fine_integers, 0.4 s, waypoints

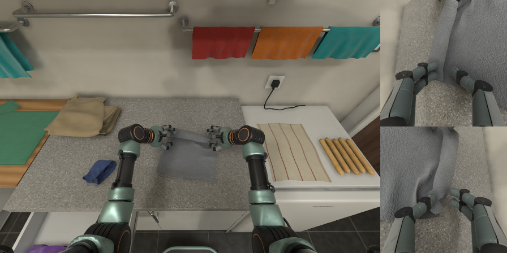R 593 -94 190, 49 50 -72, 83 0 56, 24, tips 0 -22 146, 12 19 147, -12 19 147. L 599 86 189, 48 -50 -72, -83 0 -56, 23, tips 0 21 146, 12 -19 147, -12 -20 146. Base. Head 0 50. Camera 130 0 837, 64 0 -77, 0 -100 0
59268,-9427,19008,18526,21810,11551,2383,0,-2162,14622,1152,1932,14677,-1151,1931,14656,59919,8600,18871,-18504,21900,-11601,2347,0,2103,14580,1151,-1935,14678,-1152,-1972,14640,0,0,0,-3,8793

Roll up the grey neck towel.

59294,-9406,21474,19049,22167,11178,4108,0,-3330,14656,1151,2388,14676,-1151,2395,14652,60037,8596,21472,-18999,22171,-11180,3244,0,2527,14570,1151,-2442,14671,-1152,-2434,14639,-8,2,0,-1,8794
